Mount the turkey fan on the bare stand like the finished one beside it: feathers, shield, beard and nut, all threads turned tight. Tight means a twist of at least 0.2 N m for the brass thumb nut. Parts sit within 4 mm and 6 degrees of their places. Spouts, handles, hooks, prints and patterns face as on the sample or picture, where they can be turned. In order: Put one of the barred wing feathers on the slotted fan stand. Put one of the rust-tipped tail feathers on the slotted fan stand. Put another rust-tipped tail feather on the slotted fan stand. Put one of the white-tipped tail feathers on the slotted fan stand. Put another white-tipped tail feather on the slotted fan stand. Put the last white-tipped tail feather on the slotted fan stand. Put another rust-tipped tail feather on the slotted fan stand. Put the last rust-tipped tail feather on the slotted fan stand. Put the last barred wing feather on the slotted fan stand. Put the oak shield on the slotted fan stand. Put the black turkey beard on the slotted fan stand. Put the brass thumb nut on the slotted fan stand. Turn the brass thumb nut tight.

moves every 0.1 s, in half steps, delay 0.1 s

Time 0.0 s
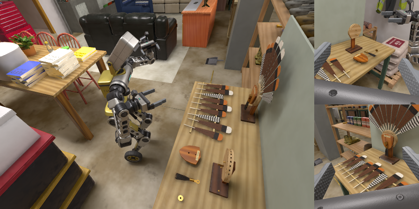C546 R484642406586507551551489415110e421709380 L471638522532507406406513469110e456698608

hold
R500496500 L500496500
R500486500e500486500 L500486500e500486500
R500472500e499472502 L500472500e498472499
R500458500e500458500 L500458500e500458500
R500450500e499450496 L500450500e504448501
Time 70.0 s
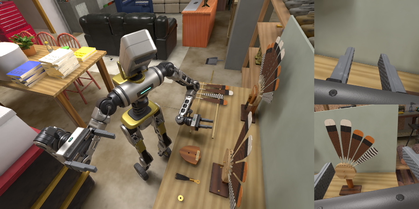C546 R443610308597507476477489403110e380677333 L565715405593488465464499407040e544694484

L513540603507500519500
L512538602506500521500
L511536604508498521500
L511534604508498521500
L511534604508500521500
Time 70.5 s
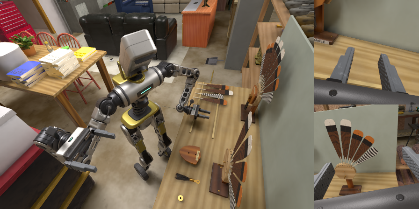C546 R443610308597507476477489403110e380677333 L569726437593510465465499406040e547675507

L510534606509500524500
L510530606509498526500
L510528608509498526500
L510528608510498526500
L510526608510500526500
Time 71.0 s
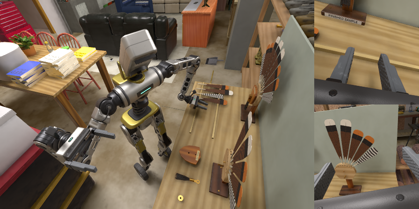C546 R443610308597507476477489403110e380677333 L571734463589532467465499406040e548657514

L508524607510500528500
L507520609510498528500
L507518609512498529500
L507518609511500531500
L507516609511500531500
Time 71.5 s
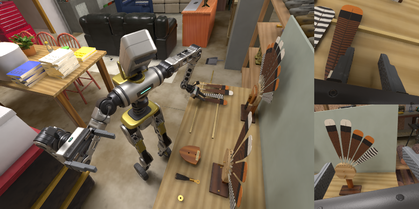C546 R443610308597507476477489403110e380677333 L574740493577557472466499406040e549639515

L505512611513498531500
L503510610512498533500e496470499
L502508612512498535500
L503506608511498533500
L503502589510498526500
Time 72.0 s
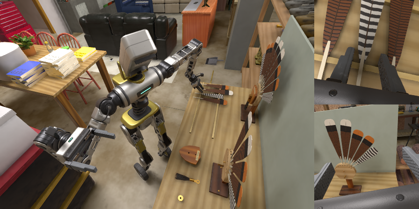C546 R443610308597507476477489403110e380677333 L576744524556581480466500406040e549630514

L501502561508498519500
L500500532505500512500
hold
hold
hold
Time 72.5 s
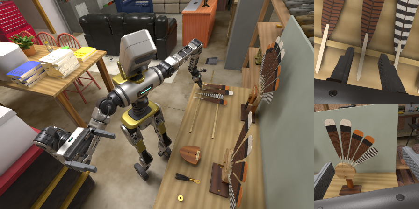C546 R443610308597507476477489403110e380677333 L576744539542589485467500406040e550631514

hold
hold
L501502498
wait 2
L501500498
hold
L500502500498500499480
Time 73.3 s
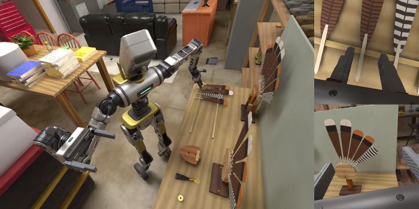C546 R443610308597507476477489403110e380677333 L576744538542589485467500406040e550631514

L499508502
L501518504
L503532505
L503542505
L503534503
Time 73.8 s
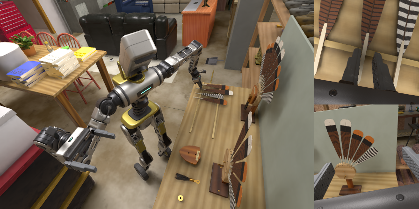C546 R443610308597507476477489403110e380677333 L577748539543589484467499406020e549635515

L501522503
L500510500503498499500
L500506500
L500502500500500500500
hold
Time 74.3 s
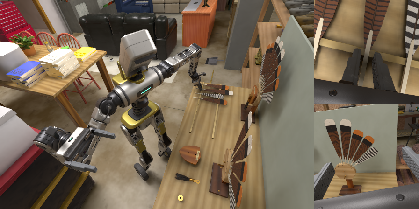C546 R443610308597507476477489403110e380677333 L577754539543589486468501405020e549640516

hold
L502500501500500500480
hold
hold
L500500500
